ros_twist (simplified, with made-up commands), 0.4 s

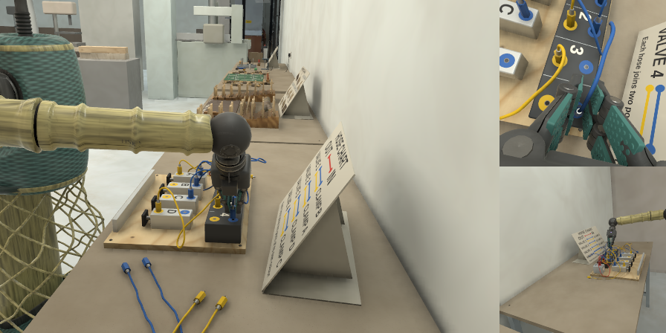R 859 -197 110, -17 53 -83, 95 30 0, 12. Base. Camera 1201 -1001 501, -33 88 -33, 93 36 3

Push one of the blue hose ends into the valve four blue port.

twist: {linear: {x: 0.000, y: -0.003, z: -0.022}, angular: {x: 0.08, y: 0.01, z: -0.02}}
gripper: {position: 0.007}
cmd_vel: {linear: {x: 0.000, y: 0.000}, angular: {z: 0.000}}
